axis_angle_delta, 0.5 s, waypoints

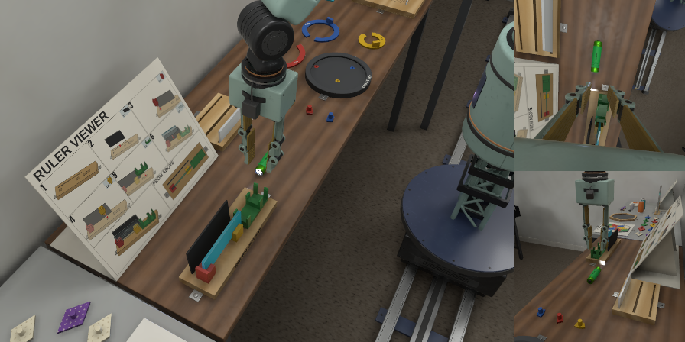R 529 661 914, 0 2 -100, -100 -1 0, 44. Camera 144 1390 1806, 31 -58 -75, -88 -48 1

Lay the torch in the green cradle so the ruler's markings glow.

position: 2.2 -6.7 -3.6; rotation: -0.99 0.11 0.00 1.2
